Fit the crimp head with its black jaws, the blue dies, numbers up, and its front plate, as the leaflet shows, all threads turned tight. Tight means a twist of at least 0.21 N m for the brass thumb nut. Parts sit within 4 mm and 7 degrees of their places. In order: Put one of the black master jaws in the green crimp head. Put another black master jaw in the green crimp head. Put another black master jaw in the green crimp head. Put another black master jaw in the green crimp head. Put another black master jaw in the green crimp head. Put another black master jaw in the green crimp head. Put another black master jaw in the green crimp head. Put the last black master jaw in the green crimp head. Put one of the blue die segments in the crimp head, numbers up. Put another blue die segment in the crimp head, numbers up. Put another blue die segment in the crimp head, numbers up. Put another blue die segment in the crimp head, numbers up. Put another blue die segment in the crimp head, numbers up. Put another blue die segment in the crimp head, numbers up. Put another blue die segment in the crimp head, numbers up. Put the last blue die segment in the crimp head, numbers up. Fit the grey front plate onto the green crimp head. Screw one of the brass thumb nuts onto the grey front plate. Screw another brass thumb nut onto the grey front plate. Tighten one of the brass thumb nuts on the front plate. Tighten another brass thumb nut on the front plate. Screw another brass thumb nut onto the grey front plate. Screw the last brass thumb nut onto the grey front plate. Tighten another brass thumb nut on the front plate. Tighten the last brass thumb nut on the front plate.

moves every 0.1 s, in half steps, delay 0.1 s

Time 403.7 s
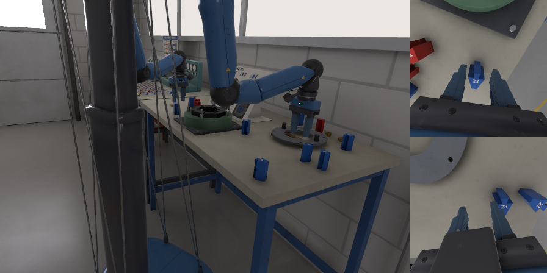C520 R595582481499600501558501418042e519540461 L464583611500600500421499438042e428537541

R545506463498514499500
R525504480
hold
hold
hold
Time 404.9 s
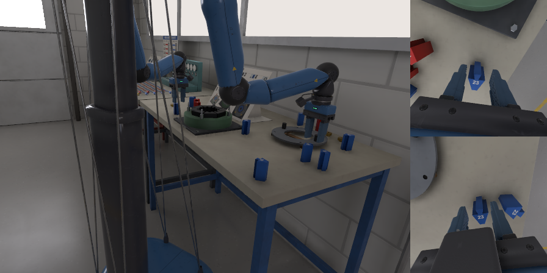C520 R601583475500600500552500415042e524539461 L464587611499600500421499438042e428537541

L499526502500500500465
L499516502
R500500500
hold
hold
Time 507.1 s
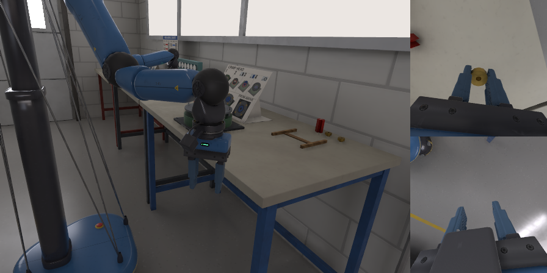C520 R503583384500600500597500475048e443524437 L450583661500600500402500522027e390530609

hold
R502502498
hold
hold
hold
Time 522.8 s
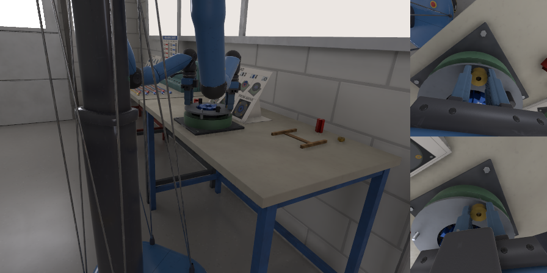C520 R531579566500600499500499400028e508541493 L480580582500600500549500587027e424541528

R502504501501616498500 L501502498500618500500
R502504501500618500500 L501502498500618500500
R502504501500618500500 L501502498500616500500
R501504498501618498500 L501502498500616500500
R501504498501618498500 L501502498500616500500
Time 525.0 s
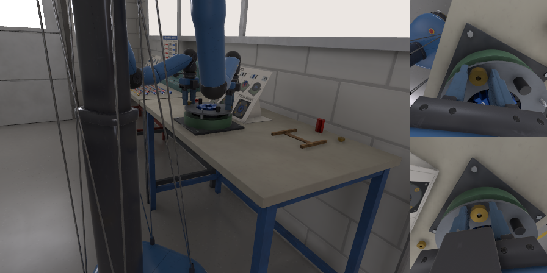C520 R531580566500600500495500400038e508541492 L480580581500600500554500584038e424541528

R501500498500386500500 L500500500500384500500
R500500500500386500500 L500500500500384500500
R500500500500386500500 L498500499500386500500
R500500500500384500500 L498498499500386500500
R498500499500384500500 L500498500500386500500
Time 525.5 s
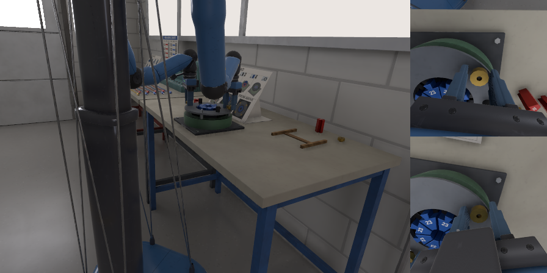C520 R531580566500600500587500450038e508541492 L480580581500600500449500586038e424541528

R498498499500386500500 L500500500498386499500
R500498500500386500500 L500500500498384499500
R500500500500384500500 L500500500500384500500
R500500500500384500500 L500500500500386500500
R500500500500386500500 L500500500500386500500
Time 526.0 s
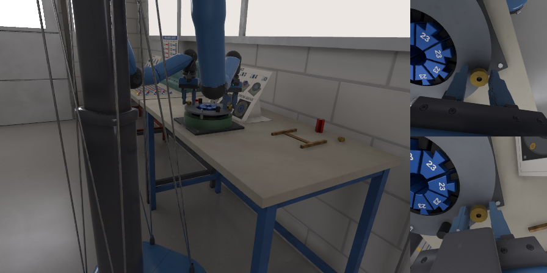C520 R531580566500600500583500556038e508541492 L480580581500600500400500493038e424541528

R500500500500386500500 L498500499500384500500
R500500500500384500500 L501498498500384500500
R500498500500386500500 L501498498500386500500
R500498500500386500500 L500500500500386500500
R500500500500384500500 L500500500500384500500
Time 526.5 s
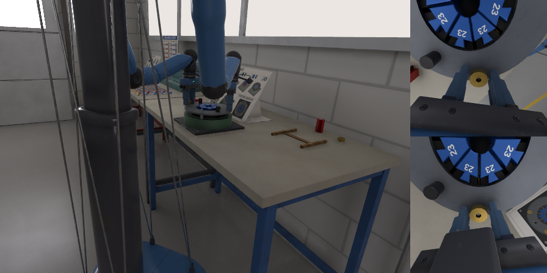C520 R531580566500600499488501599038e508541493 L481580581500600500462500408038e424541528

R498500499500384500500 L500500500500384500500
R498500499500394500480 L498498499500394500480
R500500500500436500500 L498498499500436500500
R500500500500478500500 L500500500500478500500
hold
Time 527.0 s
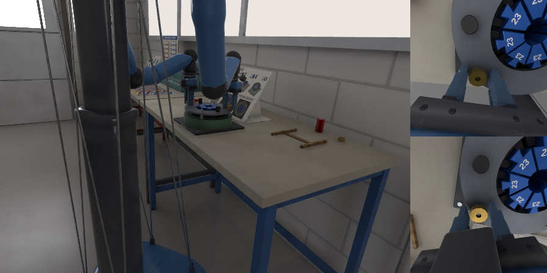C520 R531580566500600499418501557028e508541493 L480580581500600500544500410038e424541528

hold
hold
hold
hold
R498498499500548500500 L501500498500550500500
R498498499500598500500 L501500498500598500500
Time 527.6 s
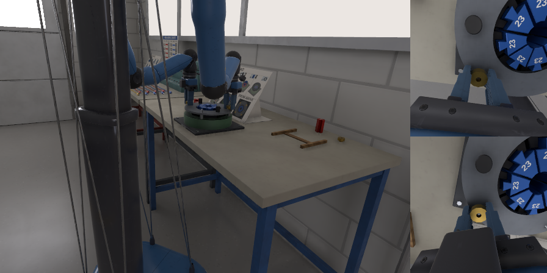C520 R531580566500600499427501568027e508541493 L480580582500600500530500405029e424541528

R498500499500614500500 L501500498498614499500
R498500499501616498500 L501500498498616499500
R498500499501616498500 L501500498500618500500
R498500499500616500500 L501500498500618500500
R497500501500616500500 L501500498498616499500
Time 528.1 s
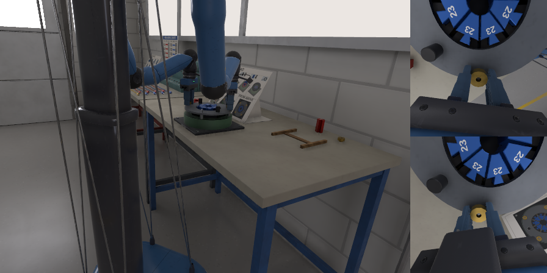C520 R531580566500600500516500599027e508541492 L480580581500600500437500422029e424541528

R499500502500618500500 L501500498498616499500
R499500502500618500500 L501500498498616499500
R499500502500616500500 L503500499500618500500
R499500502500616500500 L503500499500618500500
R499500502501616498500 L503500499498616499500
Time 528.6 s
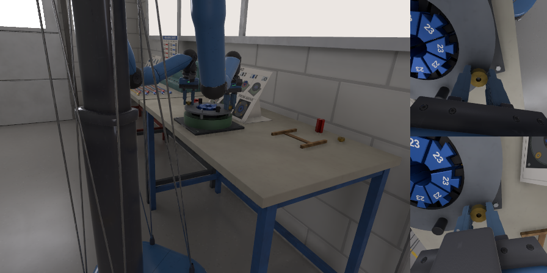C520 R531580566500600499596500530027e508541492 L480580581500600500402500522029e424541528

R499500502501616498500 L503500499498616499500
R501500503501616498500 L503500499500616500500
R501500503501616498500 L503500499500616500500
R501500503501618498500 L503500499500618500500
R502500501501618498500 L503500499500618500500
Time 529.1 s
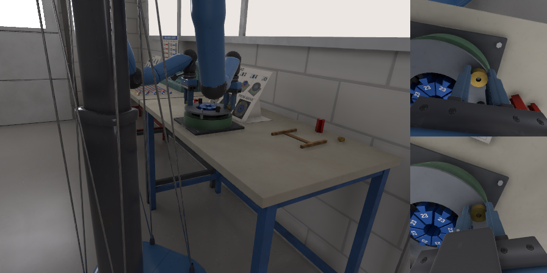C520 R531580566500600499569500428027e508541492 L480580581500600500475500597029e424541528

R502500501501616498500 L504500498498616499500
R502500501501616498500 L504500498498616499500
R502500501501614498500 L504500498500618500500
R502500501501614498500 L504500498500616500500
R502500501500616500500 L504500498498616499500
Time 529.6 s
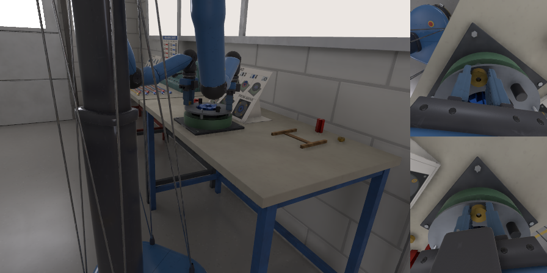C520 R531580566500600500455500410027e508541492 L480580582499600500583500556029e424541528

R502500501500616500500 L502500497498618499500
R501500498500614500500 L502500497498618499500
R501500498500614500500 L502500497498616499500
R501500498498608499511 L502500497500608500510
R501500498500566500500 L502500497500568500500
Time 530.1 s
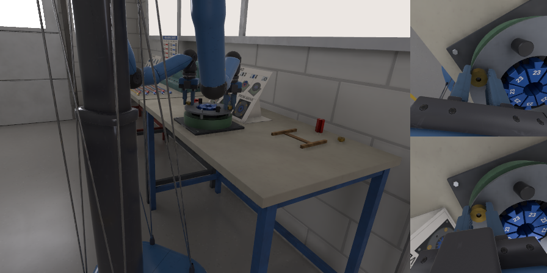C520 R531580566500600500401500488027e508541492 L480580582500600500593500462029e424541528

R501500498500522500500
hold
R500498500
hold
hold
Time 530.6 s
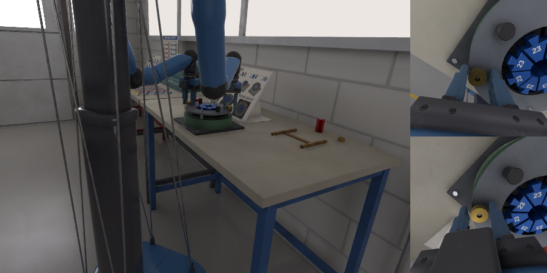C520 R531580566500600500400500507038e508541492 L481581581500600500583500445039e424541528

hold
hold
R500500500500450500500 L500498500500452500500
R500500500500402500500 L500498500500402500500
R500500500500388500500 L500500500500388500500
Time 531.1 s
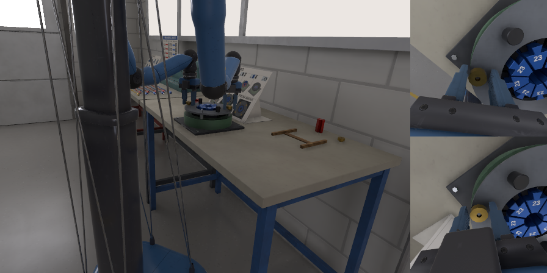C520 R531580566500600500404500471038e508541493 L480580581500600500598500479039e424541528

R498500499500386500500 L500500500500386500500
R498500499500384500500 L498500499500384500500
R501498498500384500500 L498500499500386500500
R501498498500386500500 L500500500500386500500
R500500500499386502500 L500498500500384500500
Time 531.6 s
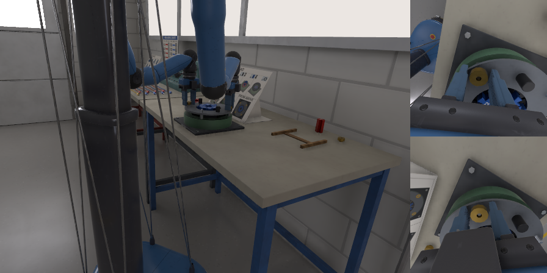C520 R531580566501600500484500401038e508542492 L480581581500600500563500577039e424541528

R500500500499386502500 L500498500500386500500
R500500500500386500500 L500500500499386502500
R500500500500384500500 L500500500499384502500
R498500499500384500500 L500500500500386500500
R498498499500386500500 L500500500500386500500
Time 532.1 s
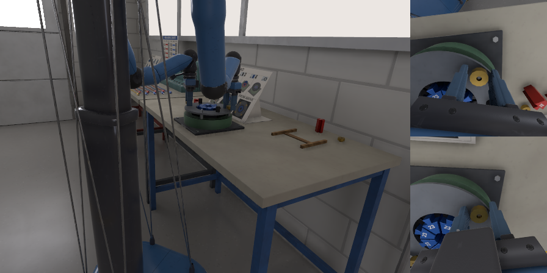C520 R531580566500600500581500441038e508541492 L480581581500600500459500591039e424541528

R500498500500386500500 L498498499500384500500
R500500500500386500500 L500498500500386500500
R500500500500386500500 L500500500500386500500
R500500500500384500500 L501500498500386500500
R500500500500384500500 L501500498500384500500
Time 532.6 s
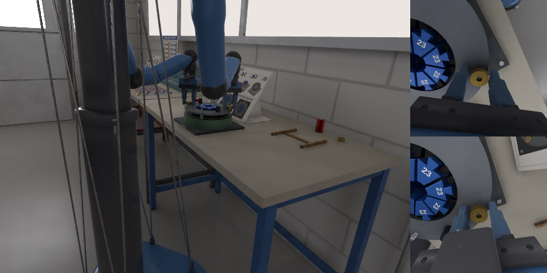C520 R531580566500600500589500546038e508541492 L480580581500600500400500504039e424541528

R500500500500386500500 L500500500500384500500
R500498500500386500500 L500498500500386500500
R498498499500384500500 L500498500500386500500
R498500499500386500500 L500500500500386500500
R501500498500386500500 L498500499500386500500
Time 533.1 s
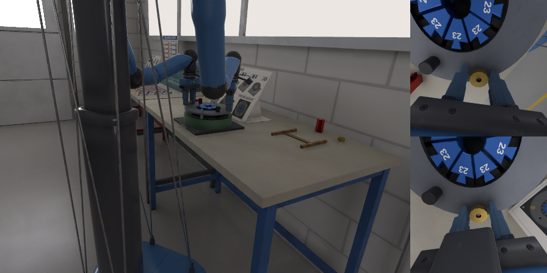C520 R531580566500600500499500600038e508541492 L481580581500600500452500412039e424541528

R501500498500386500500 L498500499500384500500
R500498500500386500500 L500500500500384500500
R500498500500392500480 L500500500500394500480
R500500500500434500500 L500498500500436500500
R500500500500478500500 L500498500500478500500
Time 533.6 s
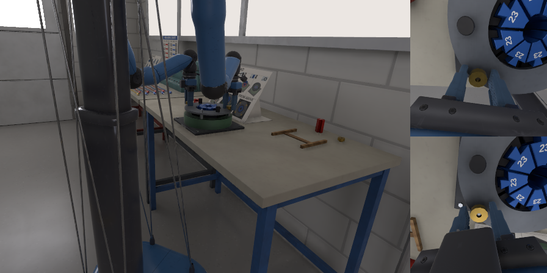C520 R531580566500600499418500557038e508541493 L480581581500600500542500409038e424541528

hold
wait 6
R499498497
hold
hold
R499498497500548500500 L499500497500548500500
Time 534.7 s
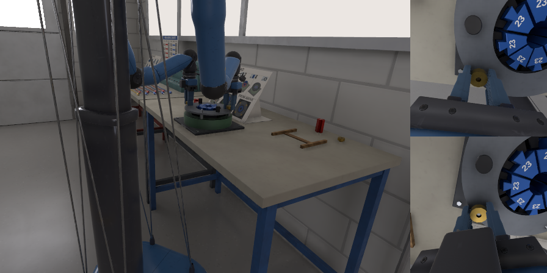C520 R531580566500600499417500556029e508541492 L480580582500600500544500410029e424541528

R499498497500598500500 L499500497500598500500
R499498497500614500500 L501500498500614500500
R499498497501616498500 L501500498500614500500
R498498499501616498500 L501500498500614500500
R498498499500614500500 L500500500500616500500
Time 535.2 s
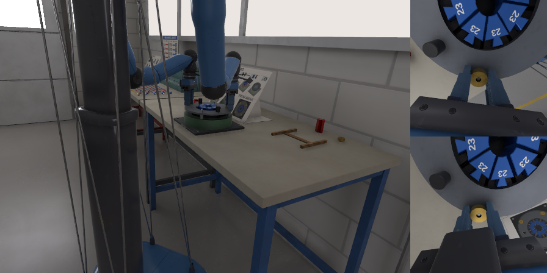C520 R531580566501600500506500600029e508542492 L480581581500600500446500416029e424541528

R498498499500614500500 L500500500500616500500
R498498499500614500500 L500500500501614498500
R498498499500616500500 L500500500501616498500
R498498499500616500500 L503500499500616500500
R500498500500614500500 L503500499500614500500
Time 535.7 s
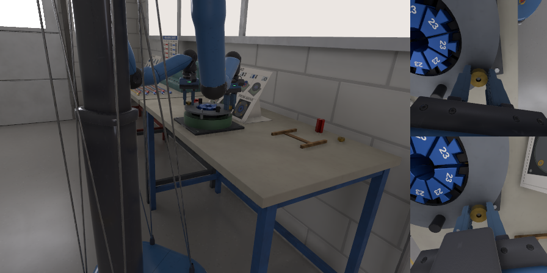C520 R531580566500600499592500539029e508541492 L480581581500600500401500512029e424541528

R500498500500614500500 L503500499498614499500
R500498500501616498500 L503500499498614499500
R500498500501616498500 L503500499501616498500
R500498500501614498500 L503500499501616498500
R500498500501614498500 L503500499498614499500
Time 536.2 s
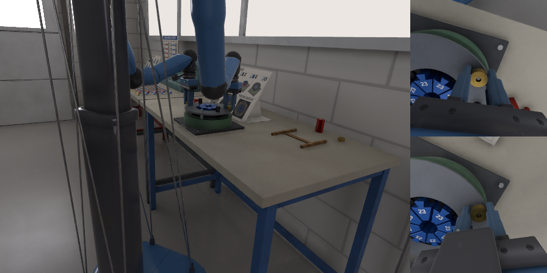C520 R531580566500600500569500427029e508542492 L480581581500600500476500597029e424541528

R500498500500616500500 L503500499498614499500
R500498500500614500500 L504500498498616499500
R501498498500614500500 L504500498498616499500
R501498498500616500500 L504500498498614499500
R501498498500616500500 L504500498500614500500
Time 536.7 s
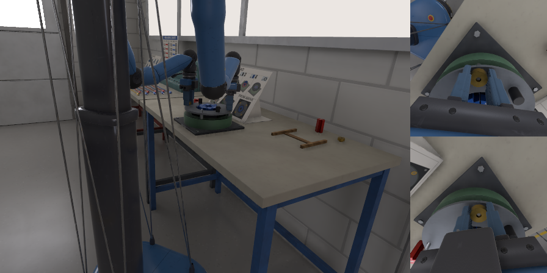C520 R531581566500600500476500403029e508542492 L480581582500600500568500573029e424541528

R501498498501614498500 L504500498500616500500
R501498498501614498500 L502500497498616499500
R501498498500614500500 L502500497498614499500
R501498498500616500500 L502500497500614500500
R501498498500608500510 L502500497500608500510
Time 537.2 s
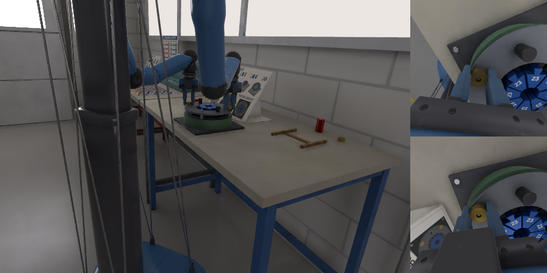C520 R531581566500600500403500478029e508541492 L480581582500600500596500472029e424541528

R499498497500566500509 L502500497500568500509
R499498497500522500500
hold
hold
hold
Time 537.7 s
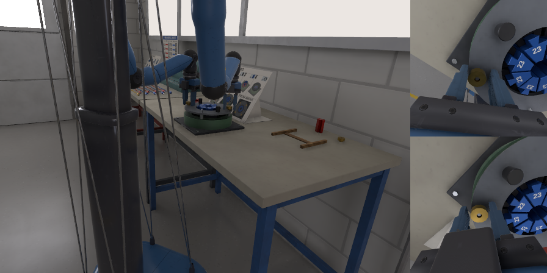C520 R531580566500600500400500507038e508541492 L481581581500600500583500445038e424541528

R500500500
hold
hold
hold
hold
R500500500500450500500 L500498500500452500500
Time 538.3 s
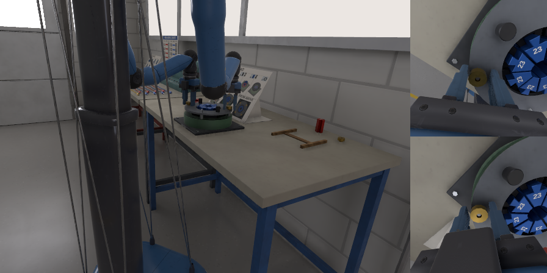C520 R531580566500600500400500507038e508541492 L480581581500600500583500445038e424541528

R500500500500402500500 L500498500500402500500
R500498500500388500500 L500500500500386500500
R498498499500386500500 L500500500500386500500
R498500499500384500500 L498500499500386500500
R500500500500384500500 L498500499500384500500
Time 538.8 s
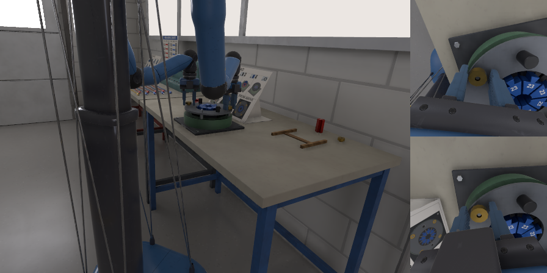C520 R531580566500600500434500425038e508542492 L481581581500600500594500533038e424541528

R500500500500386500500 L500500500500384500500
R500500500500386500500 L500498500500386500500
R500500500499384502500 L500498500500386500500
R500498500499386502500 L500500500500386500500
R500498500500386500500 L500500500500386500500
